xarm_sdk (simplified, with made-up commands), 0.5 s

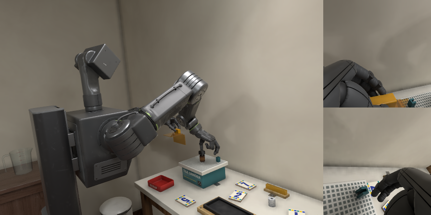R 551 -51 941, 0 -1 -100, 63 -78 1, 41, tips 5 11 104, 20 64 105, 5 65 105, -8 34 55, -18 33 50. L 538 179 1024, 1 -74 -67, -100 0 0, 11, tips 12 -27 104, 20 -51 105, 5 -51 105, -9 -36 47, -18 -35 43. Base. Camera -194 -845 1321, 53 84 -13, 83 -54 -10
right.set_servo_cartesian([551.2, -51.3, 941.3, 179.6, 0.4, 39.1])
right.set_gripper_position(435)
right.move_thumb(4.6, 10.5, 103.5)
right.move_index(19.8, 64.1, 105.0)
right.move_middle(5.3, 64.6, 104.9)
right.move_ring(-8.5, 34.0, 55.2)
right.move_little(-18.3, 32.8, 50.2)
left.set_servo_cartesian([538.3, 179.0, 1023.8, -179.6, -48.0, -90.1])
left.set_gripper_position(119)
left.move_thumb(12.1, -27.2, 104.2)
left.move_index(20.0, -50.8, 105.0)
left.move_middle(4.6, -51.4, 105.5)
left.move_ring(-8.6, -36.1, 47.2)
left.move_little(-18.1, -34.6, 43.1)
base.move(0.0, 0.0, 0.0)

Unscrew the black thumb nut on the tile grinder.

right.set_servo_cartesian([557.6, -8.1, 940.9, 179.6, 0.3, 38.9])
right.set_gripper_position(368)
right.move_thumb(16.4, 16.3, 104.4)
right.move_index(19.8, 64.2, 105.0)
right.move_middle(5.4, 64.1, 104.8)
right.move_ring(-8.5, 34.2, 55.2)
right.move_little(-18.1, 32.7, 50.3)
left.set_servo_cartesian([539.4, 180.4, 1023.2, -179.7, -48.0, -90.0])
left.set_gripper_position(0)
left.move_thumb(13.9, -41.4, 99.3)
left.move_index(18.8, -43.8, 102.7)
left.move_middle(4.4, -45.1, 103.1)
left.move_ring(-8.9, -35.6, 46.6)
left.move_little(-17.8, -34.6, 43.2)
base.move(0.3, -0.1, 0.0)
